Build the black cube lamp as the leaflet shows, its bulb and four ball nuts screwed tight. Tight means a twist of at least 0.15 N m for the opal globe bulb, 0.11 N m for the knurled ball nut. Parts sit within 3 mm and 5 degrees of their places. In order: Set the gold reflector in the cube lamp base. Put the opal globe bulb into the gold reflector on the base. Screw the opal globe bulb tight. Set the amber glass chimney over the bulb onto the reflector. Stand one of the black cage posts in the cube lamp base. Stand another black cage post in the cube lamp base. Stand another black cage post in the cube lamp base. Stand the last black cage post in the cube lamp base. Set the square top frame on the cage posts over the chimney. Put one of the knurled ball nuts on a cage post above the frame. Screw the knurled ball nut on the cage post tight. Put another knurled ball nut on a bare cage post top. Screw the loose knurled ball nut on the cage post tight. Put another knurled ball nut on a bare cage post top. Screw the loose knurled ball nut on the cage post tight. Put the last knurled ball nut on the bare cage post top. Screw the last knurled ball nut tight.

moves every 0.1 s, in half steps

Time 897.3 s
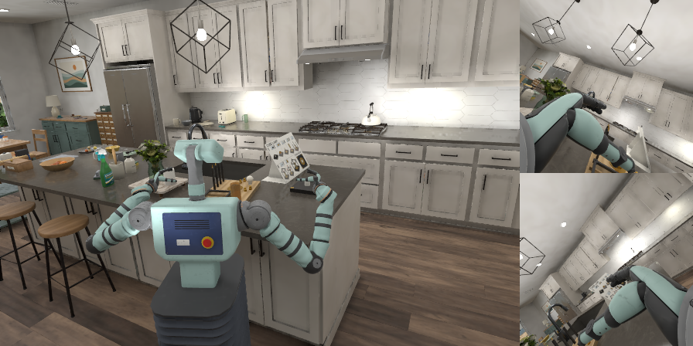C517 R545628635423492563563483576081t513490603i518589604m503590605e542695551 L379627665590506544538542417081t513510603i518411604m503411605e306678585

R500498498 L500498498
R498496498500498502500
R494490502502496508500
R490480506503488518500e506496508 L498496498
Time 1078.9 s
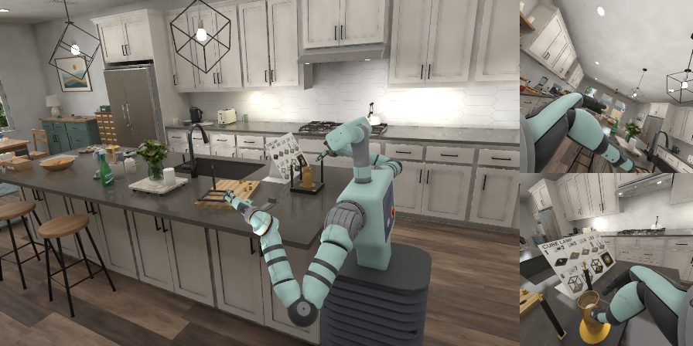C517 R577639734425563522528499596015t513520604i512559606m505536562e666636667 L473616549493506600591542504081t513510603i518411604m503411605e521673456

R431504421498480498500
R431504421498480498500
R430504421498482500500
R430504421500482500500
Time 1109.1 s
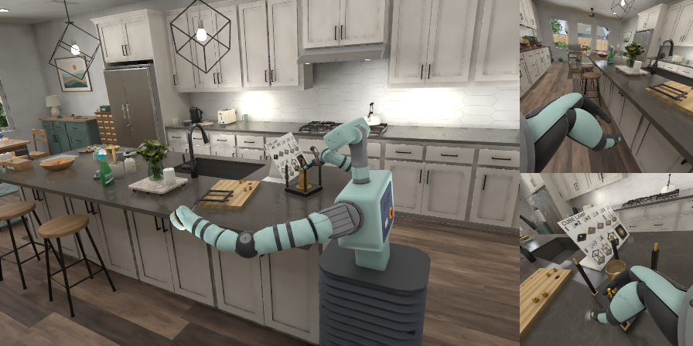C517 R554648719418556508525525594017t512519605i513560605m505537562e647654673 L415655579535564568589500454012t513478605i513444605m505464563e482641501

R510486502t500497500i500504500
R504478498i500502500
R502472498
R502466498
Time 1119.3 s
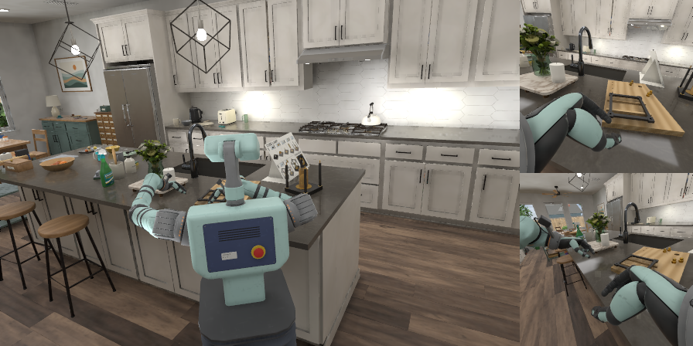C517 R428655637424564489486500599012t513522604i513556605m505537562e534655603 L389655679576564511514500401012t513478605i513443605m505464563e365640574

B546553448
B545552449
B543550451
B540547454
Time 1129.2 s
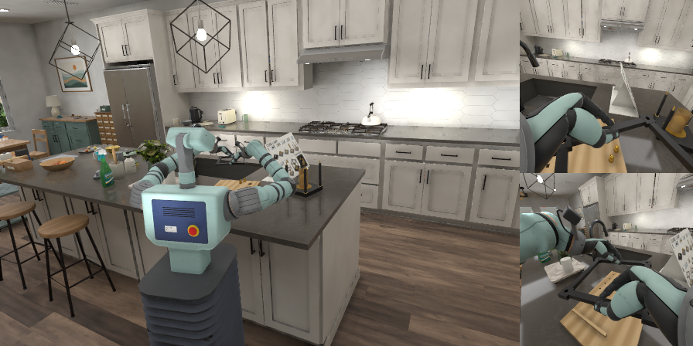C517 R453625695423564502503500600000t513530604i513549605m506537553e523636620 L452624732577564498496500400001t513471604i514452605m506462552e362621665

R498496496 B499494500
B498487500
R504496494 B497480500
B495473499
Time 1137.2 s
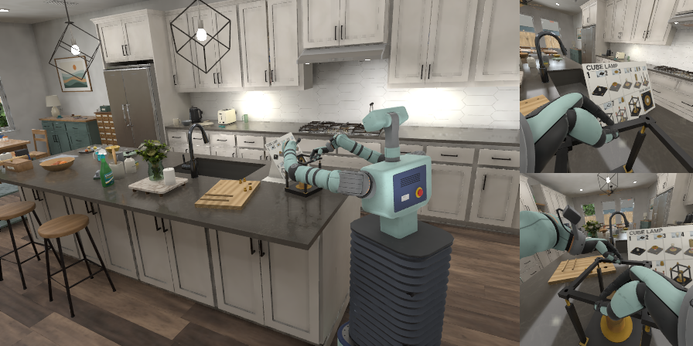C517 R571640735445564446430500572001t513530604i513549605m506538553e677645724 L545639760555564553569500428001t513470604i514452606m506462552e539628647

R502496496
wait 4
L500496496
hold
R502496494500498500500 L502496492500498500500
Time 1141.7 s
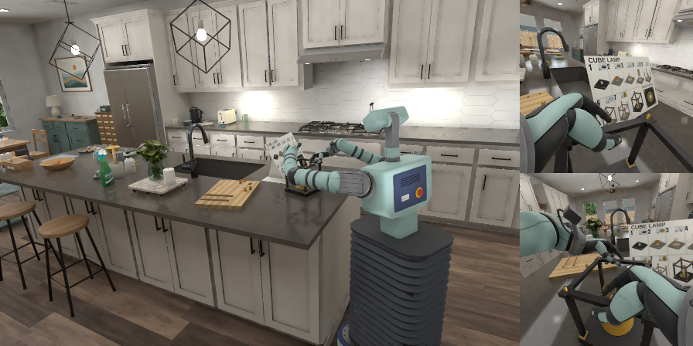C517 R572646734446564446429500571014t513521604i513558605m505537562e678649723 L545646759554564554570500429013t513479604i513442606m506463562e538632645

L500498494
hold
R500498496 L500496496
hold
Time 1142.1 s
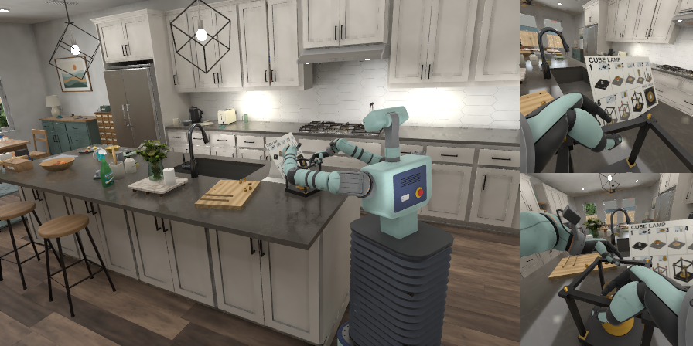C517 R572646734446564446429500571014t513521604i513558605m505537562e678649723 L544646759554564554570500429013t513479604i513442606m506463562e538632645

hold
R514484509 L493484486
R523468519 L481468475
R525452521500502498500 L477452471
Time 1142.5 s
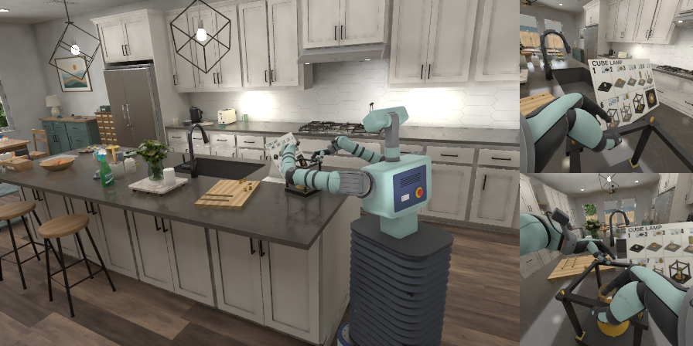C517 R575642737446564446429500571014t513521604i513558605m505537562e679647724 L541642756554564554570500429013t513479604i513442606m506463562e536631643

R527440519502504496500 L477442469
R533430514504508492500 L478440457
R546432512507510486500 L477446441
R569460515507512484500 L468466420e453488436
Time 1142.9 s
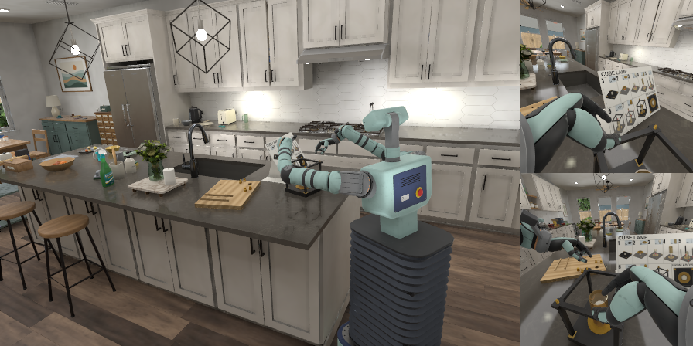C517 R583629742448570452434503575014t513521604i513558605m505537562e683636727 L536630746554564554571501429013t513479604i513442606m506463562e529627636

R591492520507512486500 L462486404
R601508525507512486500 L461498398
R603512527505510486500 L461498398
R603514529505510486500e575496489 L459498398
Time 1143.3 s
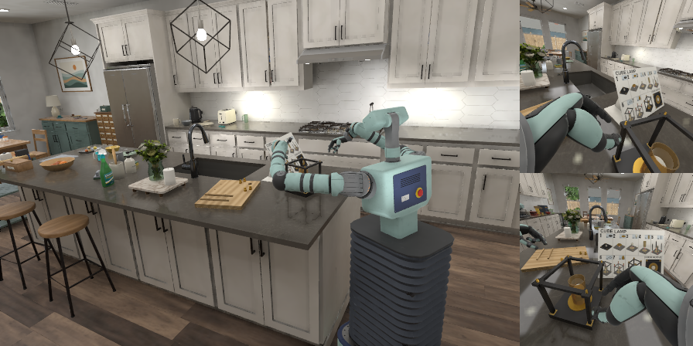C517 R605631748451577460442505581014t513521604i513558605m505537562e701633727 L527630724554564555571501429013t513479604i513442606m506463562e518626615

R603512527505510484500e573494485 L459498398
R603512527505510484500e573490481 L459498398
R603514527507510484500e571488477 L459498398
R603514527507512484500 L460498402
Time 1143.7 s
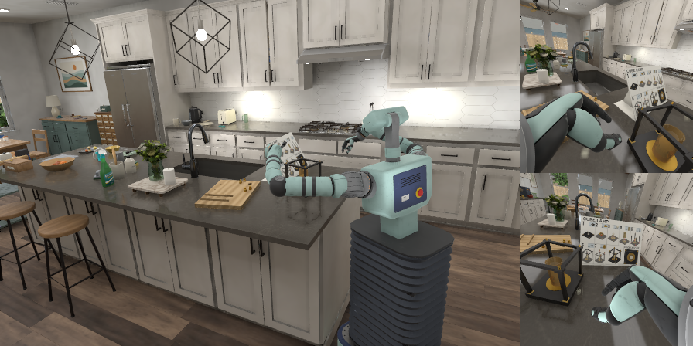C517 R627635754456584467450507586014t513521604i513558605m505537562e718631723 L518630702554564555571501429013t513479604i513442606m506463562e515625593

R603514527505512486500 L464498410
R603514527505510486500 L471498427
R603514529507510484500 L478500447
R603514529507512484500 L487500471
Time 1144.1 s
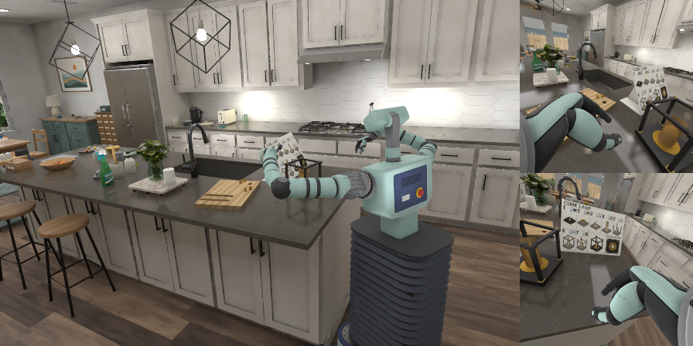C517 R650638761463589475458508590014t513521604i513558605m505537562e733626715 L512630688554564554570501429013t513479604i513442606m506463562e516621577

R603514529505512484500 L496498490
R603514529505512484500e546480460
R603514527507512486500e542478460
R603512525507512486500e536472462
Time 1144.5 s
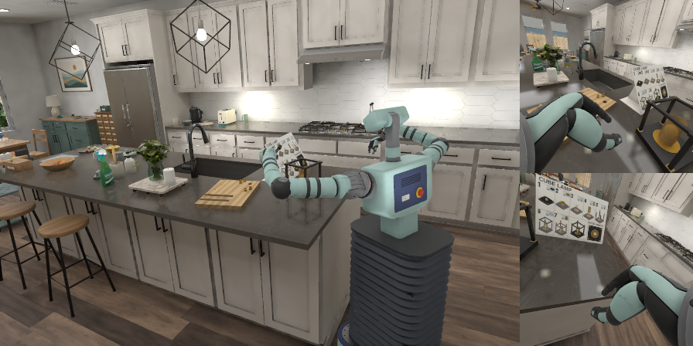C517 R672642768470594482467508594014t513521604i513558605m505537562e744621706 L512630688554564554570500429013t513479604i513442606m506463562e516621576

R601512525507510484500e532466459
R601512525507510484500e524466465
R603514525505512484500e519480471
R601512525505512486500
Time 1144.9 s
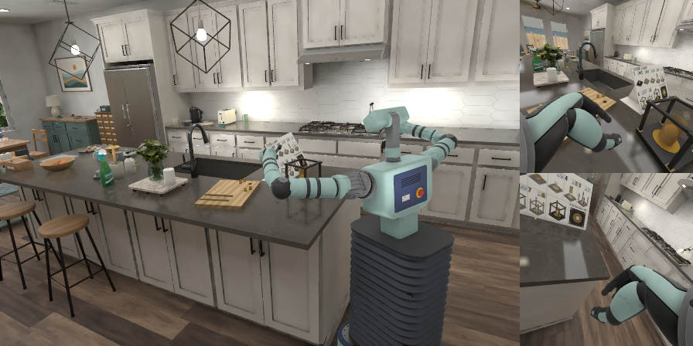C517 R695645774479597488476507597014t513521604i513558605m505537562e751615697 L512630688554564554570500429013t513479604i513442606m506463562e516621576

R601512525507512486500
R603514525507512484500
R603514525507512484500
R601514525507512484500
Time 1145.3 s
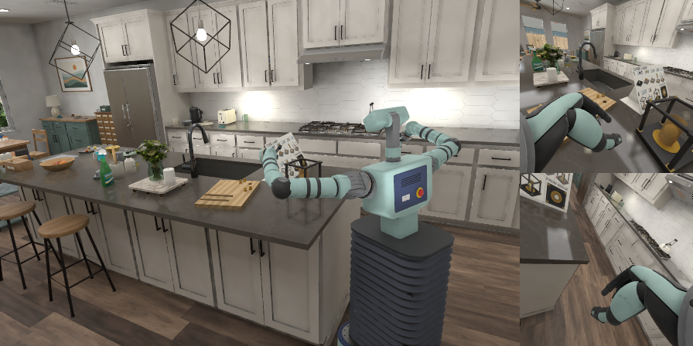C517 R717648781488599494485504599014t513521604i513558605m505537562e754620694 L512630688554564554570500429013t513479604i513442606m506463562e516621576

R601514527507512484500
R595512524505512486500
R587512522505512486500
R573510517505510488500
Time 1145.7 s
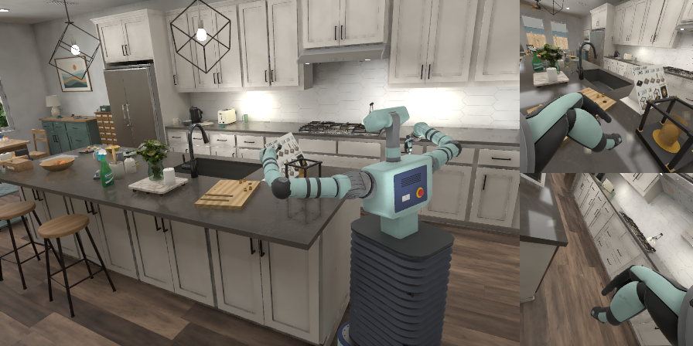C517 R737652786497600498493502600014t513521604i513558605m505537562e755623693 L512630688554564554570500429013t513479604i513442606m506463562e516621577

R553506512504508492500
R528502505
hold
hold
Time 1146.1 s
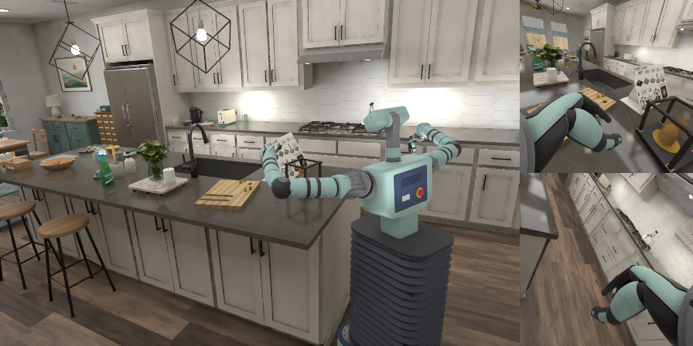C517 R743652788499600500496500600014t513521604i513558605m505537562e755624694 L512630688554564554570500429013t513479604i513442606m506463562e516621577

R500496496500500498500
hold
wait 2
R498496498 L498498498
hold
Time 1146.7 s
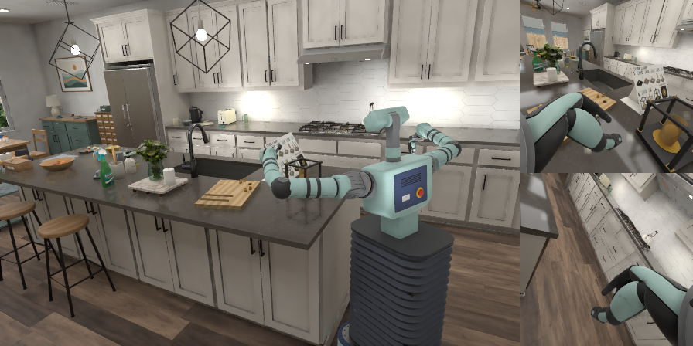C517 R743652788500600500496500600014t513521604i513558605m505537562e755623694 L512630688554564554570500429013t513479604i513442606m506463562e516621577

hold
hold
B499502500
B495506500
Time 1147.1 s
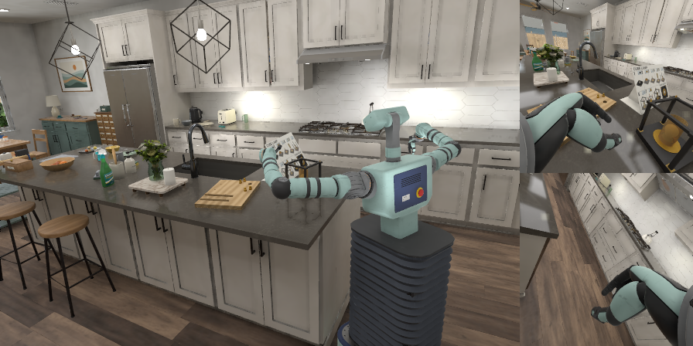C517 R743653788500600499496501600014t513521604i513558605m505537562e754623694 L512630688554565554570500429013t513479604i513442606m506463562e516621576

B489513499
R499490488502500500500 B484520499
R497488484 B479527499
B473533499
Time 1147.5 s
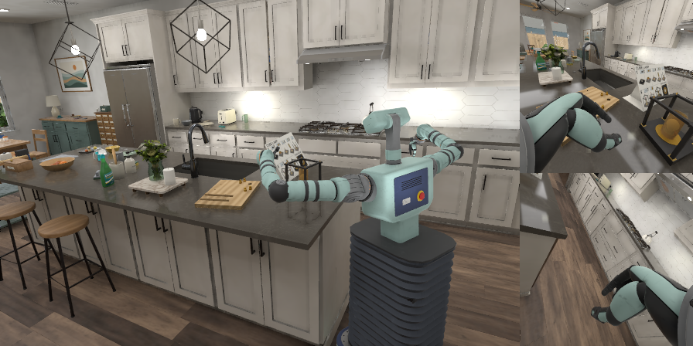C517 R739652776500600500496500600014t513521604i513558605m505537562e752623683 L508630677554564554570500429013t513479604i513442606m506463562e512621566

B469538499
B466542498
B462547498
B459550498
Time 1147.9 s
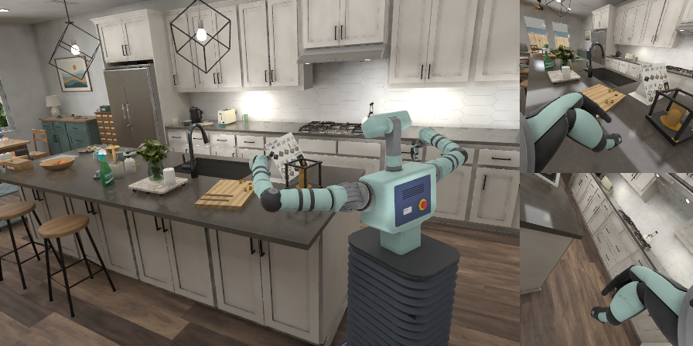C517 R732653752500600500497500600014t513521604i513558605m505537562e744624660 L500630654555565553570500428013t513479604i513442606m506463562e504621545

B458552498
R498494494 B457553498
B456554498
B457554498
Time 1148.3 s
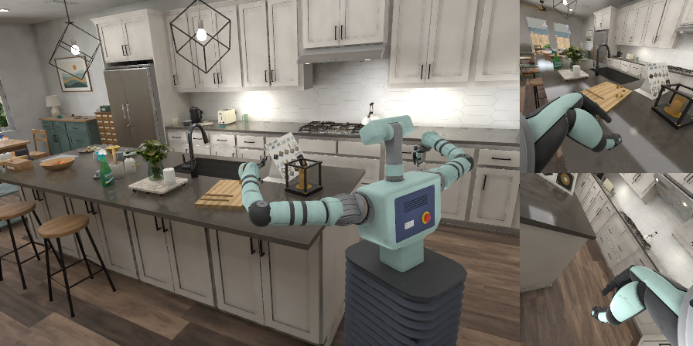C517 R722652722500600500497500600014t513521604i513558605m505537562e734624632 L490630626555564553569500428013t513479604i513442606m506463562e494621518

B458553498
B460550498
B462546498
B466542498
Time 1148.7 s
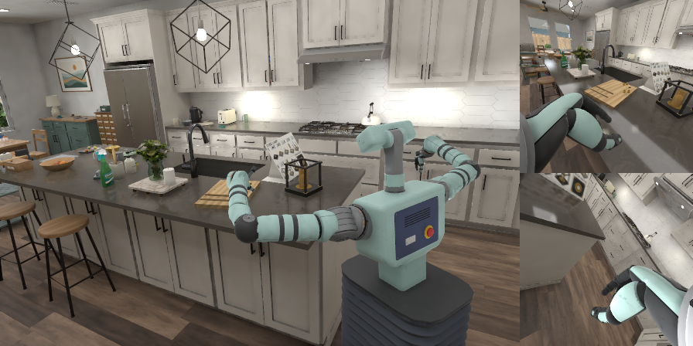C517 R713652696500600500498500600014t513521604i513558605m505537562e725624605 L480630601556564553569500427013t513479604i513442606m506463562e484621492

B470538498
B474532499
B479526499
B484520499
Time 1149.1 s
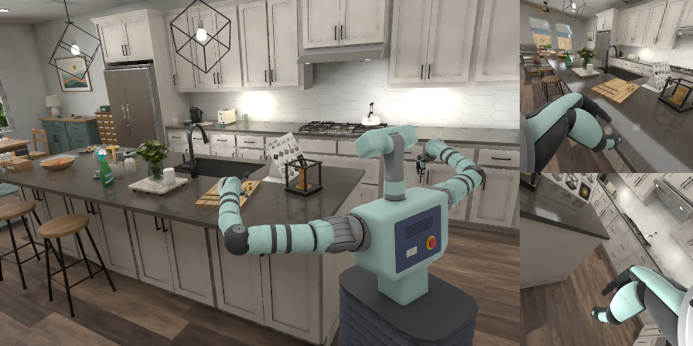C517 R708652679500600500498500600014t513521604i513558605m505537562e718624587 L474630585556564553568500427013t513479604i513442606m506463562e477621476

B489513500
hold
B502504502
B507510507
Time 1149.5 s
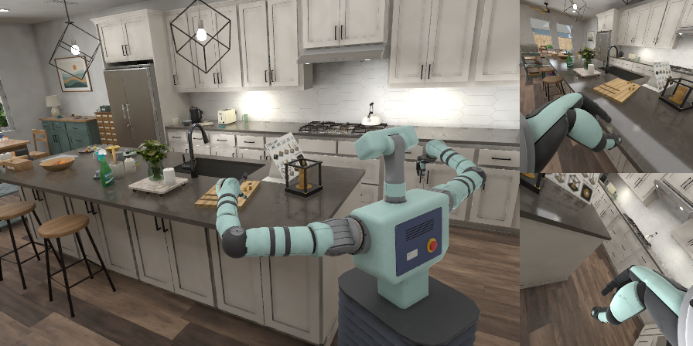C517 R706653677499600500498500600014t513521604i513558605m505537562e716624583 L473630582555565553569501427013t513479604i513442606m506463562e475621471

B513519513
B519527519
B523535525
B527542529
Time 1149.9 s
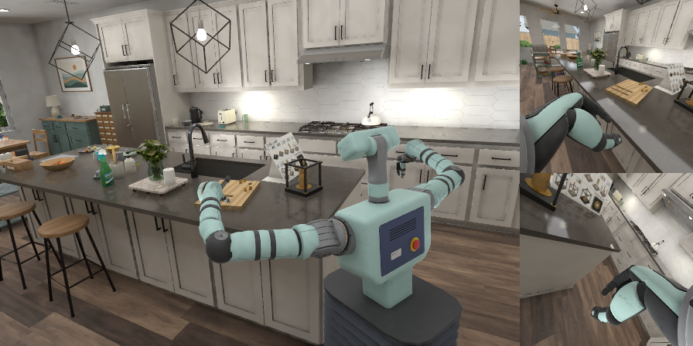C517 R678652684500600500491500600014t513521604i513558605m505537562e698623589 L451630574552564556573500432013t513479604i513442606m506463562e463621464

B531547533
B534551536
B535554538
B536556539
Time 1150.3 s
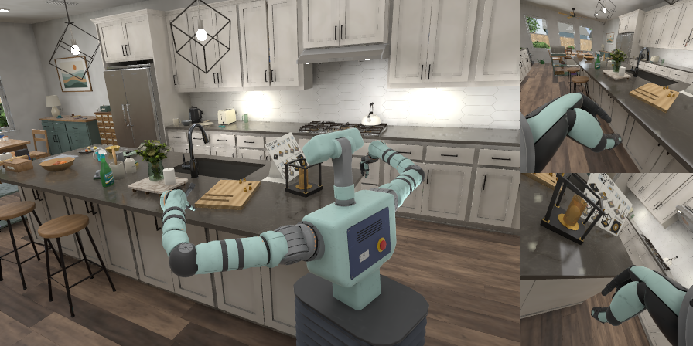C517 R630653692500600500480500598014t513521604i513558605m505537562e661623599 L417630558545565562580500441013t513479604i513442606m506463562e441621450

B536557540
B535555539
B533552536
B530548533
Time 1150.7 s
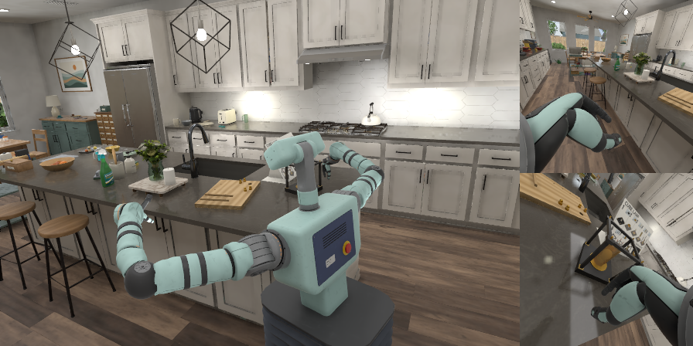C517 R579652693500600500469500595014t513521604i513558605m505537562e621624605 L383630535538564567587500450013t513479604i513442606m506463562e420621431

L508494498 B527542529
B523535525
B518527520
B513519514
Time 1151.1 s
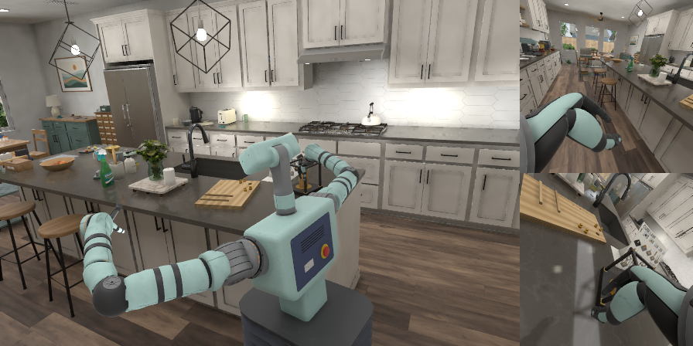C517 R548652691500600500463500593014t513521604i513558605m505537562e594624606 L364630519533564569590500456013t513479604i513442606m506463562e407621417

B508511507
B504504502
B506501499
B512501498
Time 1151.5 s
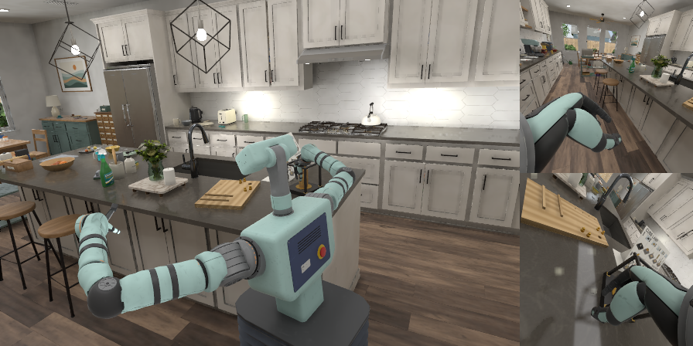C517 R545652691499600500462500593014t513521604i513558605m505537562e588624607 L362629519532564569590501457013t513479604i513442606m506463562e404621415

B519501497
B527502496
B534503495
B540504495
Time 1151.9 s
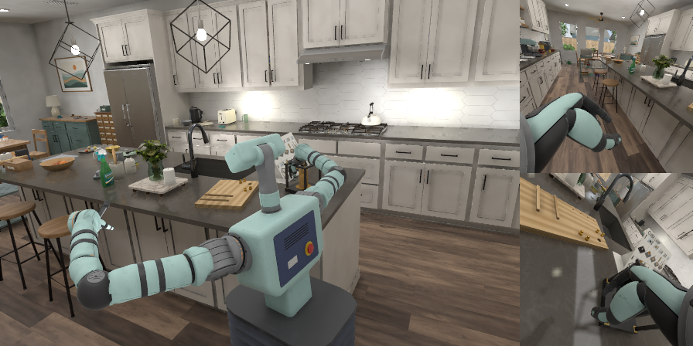C517 R536652698500600500463500593014t513521604i513558605m505537562e580624612 L351630528534564569590500456013t513479604i513442606m506463562e393621423

B545505494
B550505493
B555505492
B560506492
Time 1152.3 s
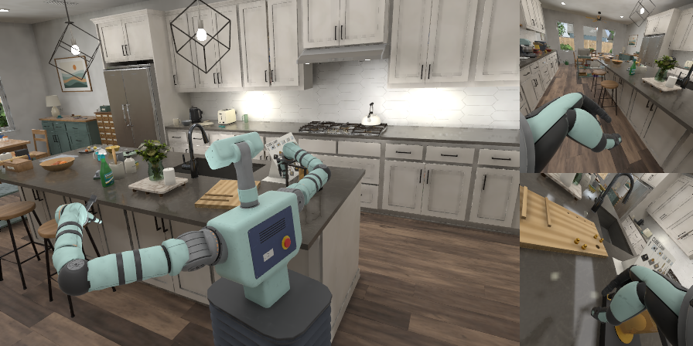C517 R522652710500600500465500594014t513521604i513558605m505537562e564624623 L333630544535564568589501454013t513479604i513442606m506463562e374621438

B563506491
B566506491
B568507491
B569507490
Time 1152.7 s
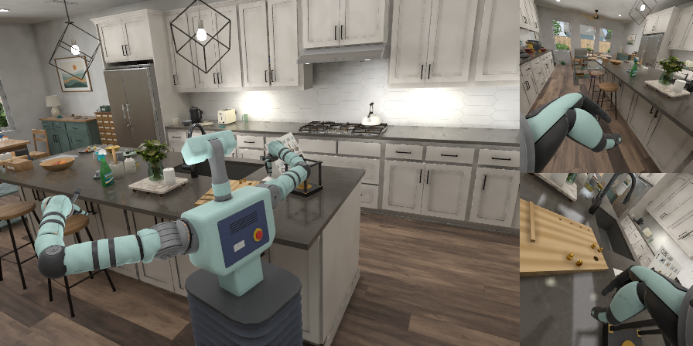C517 R503652727500600500468500595014t513521604i513558605m505537562e544624638 L309630566537564567587500452013t513479604i513442606m506463562e348621457

B570507490
B570507491
B568506491
B567506491
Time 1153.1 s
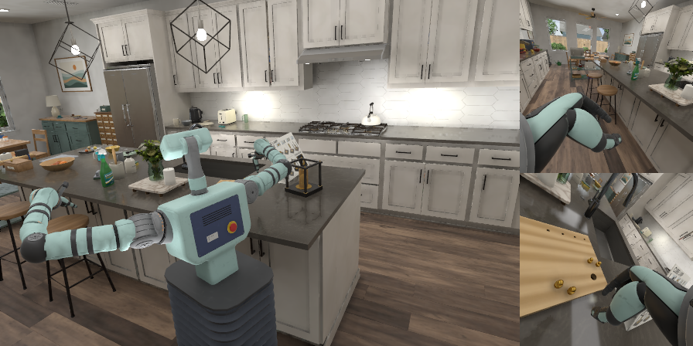C517 R484652744500600500471500596014t513521604i513558605m505537562e523624653 L286630589539564566586500449013t513479604i513442606m506463562e322621479

B564507491
B561506491
B557505492
B553505493
